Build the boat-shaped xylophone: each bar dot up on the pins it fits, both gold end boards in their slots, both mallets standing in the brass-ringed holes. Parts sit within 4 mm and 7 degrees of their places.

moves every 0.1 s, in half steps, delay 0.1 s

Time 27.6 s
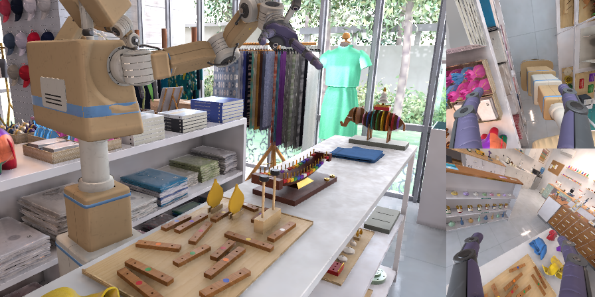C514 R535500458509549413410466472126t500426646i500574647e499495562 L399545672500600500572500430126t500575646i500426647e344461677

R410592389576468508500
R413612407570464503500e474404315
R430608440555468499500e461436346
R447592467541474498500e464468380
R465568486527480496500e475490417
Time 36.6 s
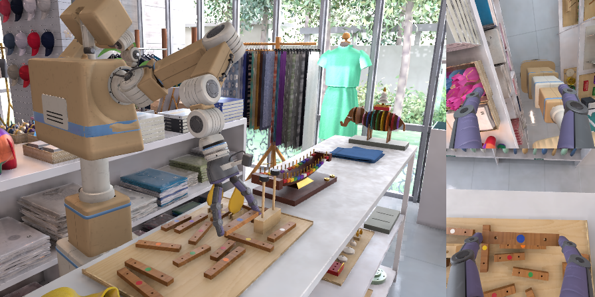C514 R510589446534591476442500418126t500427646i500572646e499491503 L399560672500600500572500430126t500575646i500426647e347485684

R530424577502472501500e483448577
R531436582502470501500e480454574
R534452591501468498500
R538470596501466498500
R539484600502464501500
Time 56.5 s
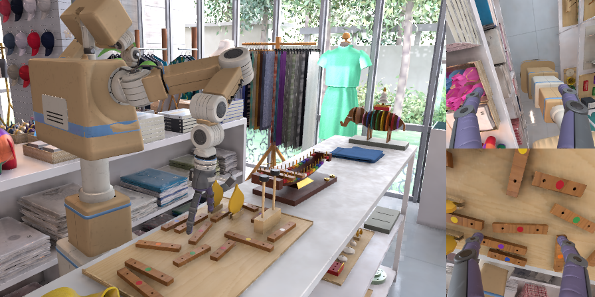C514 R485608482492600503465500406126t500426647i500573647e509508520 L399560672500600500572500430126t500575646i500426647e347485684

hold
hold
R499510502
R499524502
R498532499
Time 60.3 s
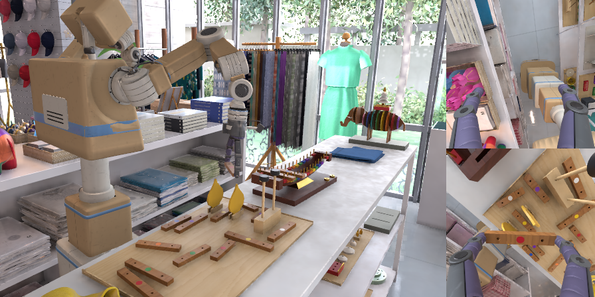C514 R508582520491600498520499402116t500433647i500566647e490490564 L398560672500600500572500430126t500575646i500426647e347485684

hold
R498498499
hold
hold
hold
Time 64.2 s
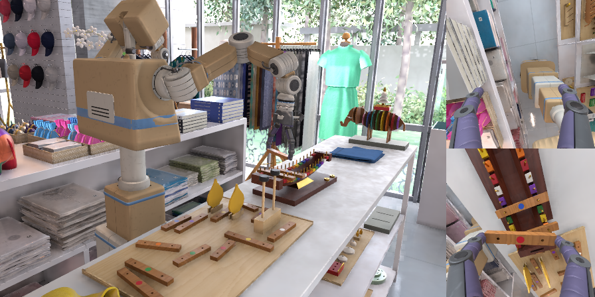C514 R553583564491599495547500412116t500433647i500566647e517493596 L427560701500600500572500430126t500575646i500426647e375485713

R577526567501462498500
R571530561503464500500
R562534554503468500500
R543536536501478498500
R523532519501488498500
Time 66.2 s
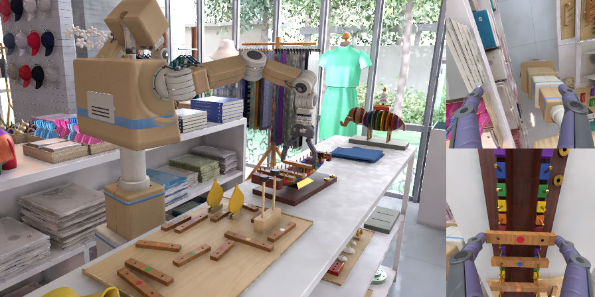C514 R573598582493599493575500434116t500433647i500566647e526508592 L427560701500600500572500430126t500575646i500426647e375485713

R496508499
R496508499e504504495
R496508499e504504495
R497508497e504506495
R497508497
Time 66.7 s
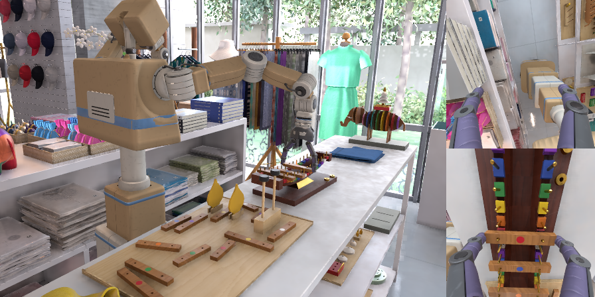C514 R573601582493599493575501434116t500433647i500566647e527509591 L427559701500600500572500430126t500575646i500426647e375485713

R497504497
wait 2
R497498500t500515502i500475503
R497500500t500506501i500490502
Rt500499500i500501500
R496494499t500497500i500503500
R496478499t500496500i500505500
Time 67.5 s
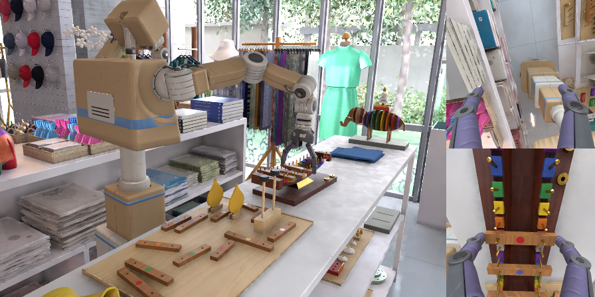C514 R573602582493599493575500434118t500432646i500567646e527510591 L427559701500600500572500430126t500575646i500426647e375485713

R497460497t500491499i500509499
R496434492500502500500t500494499i500507499
R495422481500508500500
R493440452500520500500
R490470424500532500500
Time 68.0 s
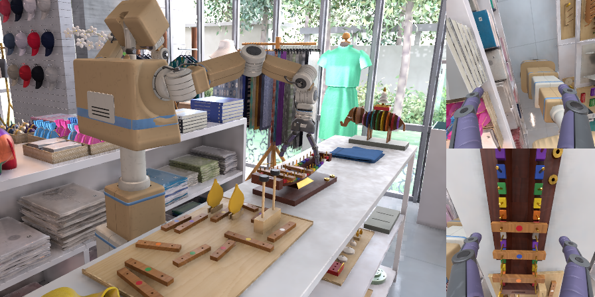C514 R573591580493600493573500432126t500423645i500576645e526503590 L427560701500600500572500430126t500575646i500426647e375485713

R490492411500536500500
R490500409500538500500
R487504409500538500500
R484504409500538500500
R483502414498538499500
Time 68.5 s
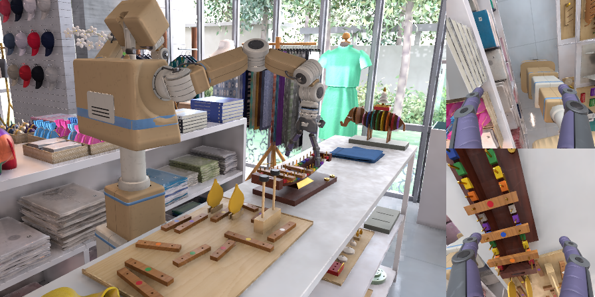C514 R571588559491600496548501412126t500423645i500576645e529499581 L427559701500600500572500430126t500575646i500426647e375485713

R482502412498538499500e514490449
R479502415500538500500e513492446
R476502416500538500500
R473502413498538499500
R471504416498538499500
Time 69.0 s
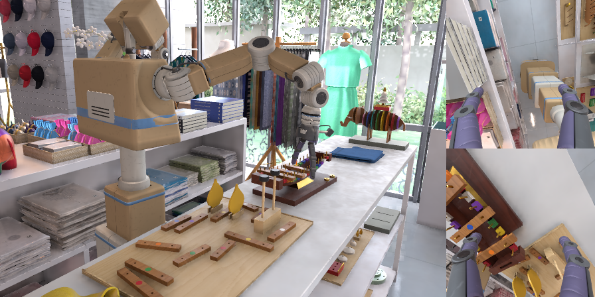C514 R567589538491600499519501402126t500423645i500576645e533498568 L427559701500600500572500430126t500575646i500426647e375485713

R468508416499538502500
R465512417500538500500
R462518417498538499500
R461520418498538499500
R460522420498536499500
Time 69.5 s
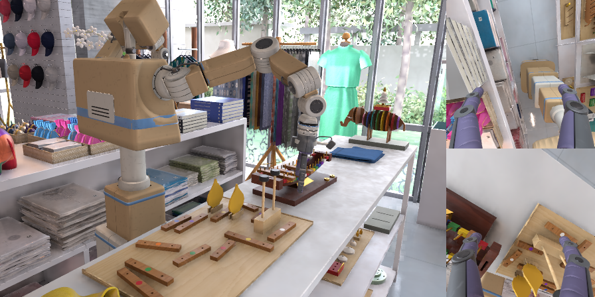C514 R559593514491600502480501402126t500423645i500576645e534499552 L427559701500600500572500430126t500575646i500426647e375485714

R458522422498536499500
R457522423500538500500
R454522423500538500500
R456526430498534499500
R460530438498530499500
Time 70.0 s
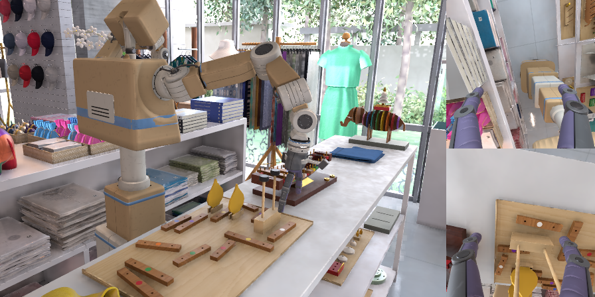C514 R548600493492600505448501414126t500423645i500576645e533504534 L427559701500600500572500430126t500575646i500426647e375485714

R475532458498520499500
R485530477498510499500
R494516492
hold
R497496500500500500500
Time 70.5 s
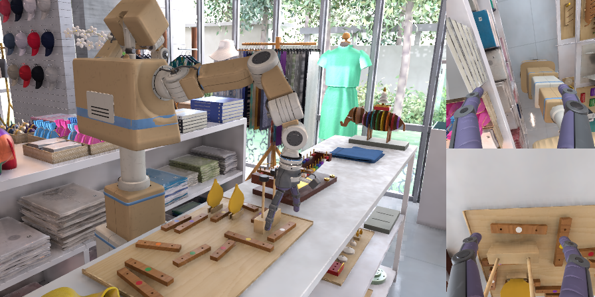C514 R543608484494600506435500424126t500423645i500576645e531509524 L427559701500600500572500430126t500575646i500426647e375485714

hold
hold
R496510505500498500500
R498524509
R498534506500498500500
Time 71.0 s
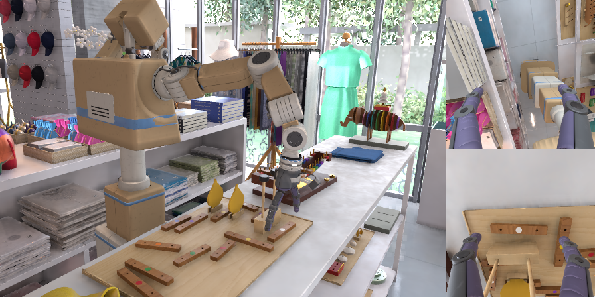C514 R542609484494600506436500423126t500423645i500576645e531510524 L427559701500600500572500430126t500575646i500426647e375485714

R499534502
R498530499
R497522500
R497510500
hold
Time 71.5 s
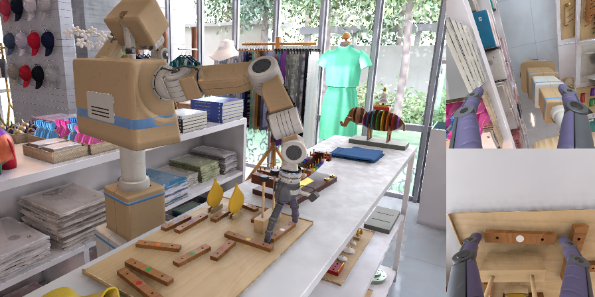C514 R543618485493600506436500423126t500423645i500576645e531514522 L427559700500600500572500430126t500575646i500426647e375485714

hold
Rt500507501i500495501
hold
Rt500507501i500497501
Rt500505501i500493501
hold
Rt500505500
Rt500502501i500495502
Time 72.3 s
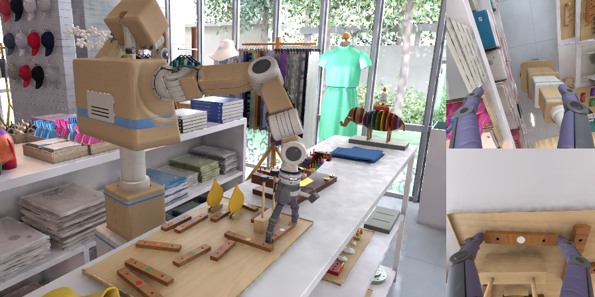C514 R543618485494600506436500423124t500430646i500570646e531514522 L427560701500600500572500430126t500575646i500426647e375485714

Rt500509503i500485504
Rt500515504i500475505
Rt500518504i500472505
R499496502t500518503i500472504
R497482503t500518503
R501462506500498500500e503474515
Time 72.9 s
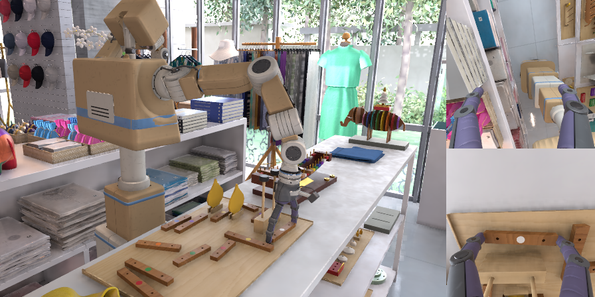C514 R543618485493600506436500423120t500431647i500568647e531514522 L427559701500600500572500430126t500575646i500426647e375485714

R509442523500488500500e508460535
R520434542500478500500
R530438561500470500500
R535450571500464500500
R538456576502460501500
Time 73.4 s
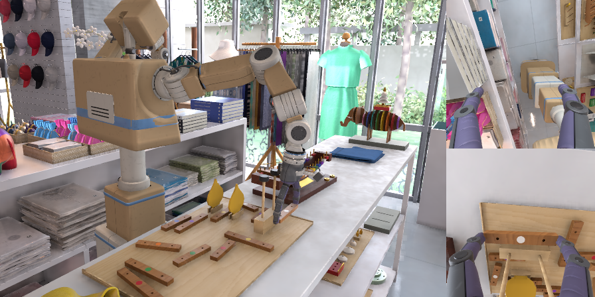C514 R546606491493600504445500417120t500432646i500568647e533505533 L427559701500600500572500430126t500575646i500426647e375485713

R537458577502462501500
R533460576500462500500
R530460580500460500500
R531462582500460500500
R529468581502462501500
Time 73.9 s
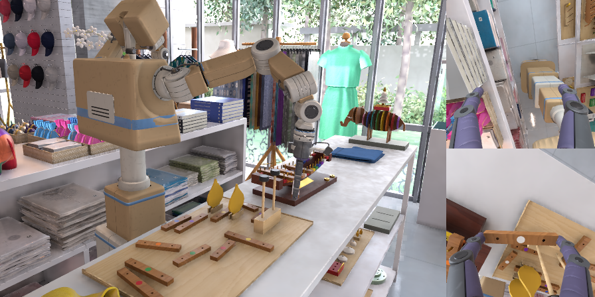C514 R557595513492600501481499402120t500432646i500568647e535500553 L427559701500600500572500430126t500575646i500426647e375485713

R526478581502462501500
R522484580502460501500
R519490583501460498500e488496558
R515494585501460498500e487498557
R512496583500462500500e487502554
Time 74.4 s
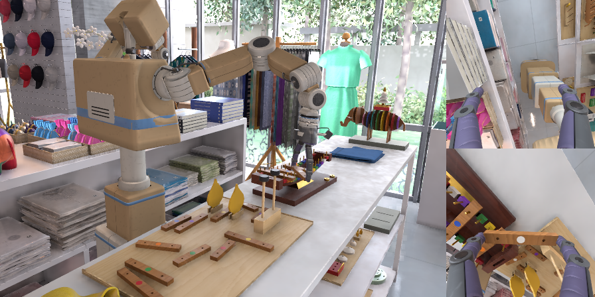C514 R565590534491600498517500401120t500432646i500568647e532498569 L427559701500600500572500430126t500575646i500426647e375485713

R511496584500462500500
R508498584501462498500
R505498585503460500500
R504496583502462501500
R502498585500462500500
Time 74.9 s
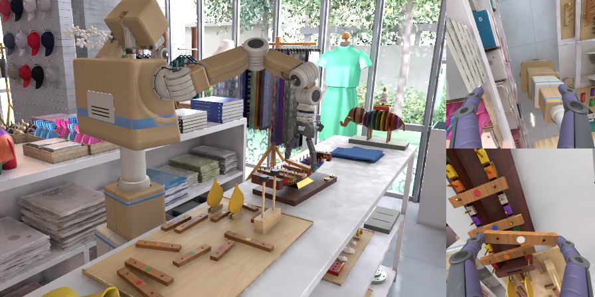C514 R568590554493600496547500412120t500432646i500568647e528499583 L427560701500600500572500430126t500575646i500426647e375485713

R501502581500464500500
R500508570501468498500
R499518548501478498500
R497524529500486500500
R498518512
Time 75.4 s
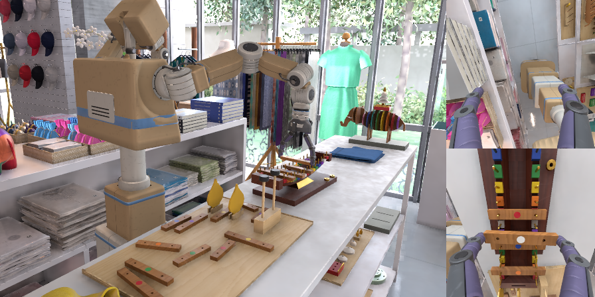C514 R569592576494600493573500432120t500432646i500568647e524502593 L427560701500600500572500430126t500575646i500426647e375484713

hold
hold
hold
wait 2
R496498499
R494500498
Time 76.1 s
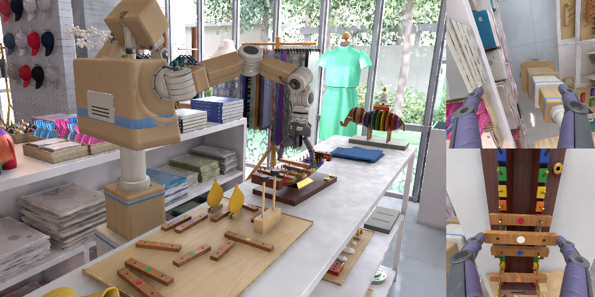C514 R569595578494600493575500434120t500432646i500568647e524504594 L427559701500600500572500430126t500575646i500426647e375484713

R493502496
R494502498
R497502497
R498504499
R498504499
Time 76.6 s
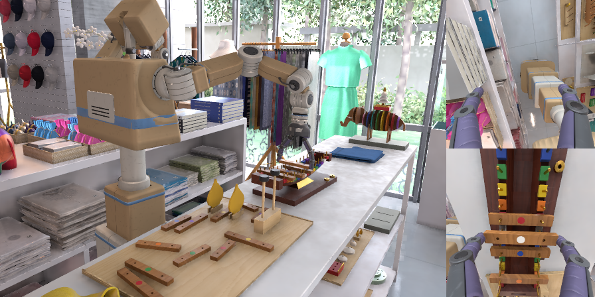C514 R569596577494600493575500434120t500432646i500568647e524505595 L427560701500600500572500430126t500575646i500426647e375484713

R496504499
R496504499
R497506500
R498508499
R497510497
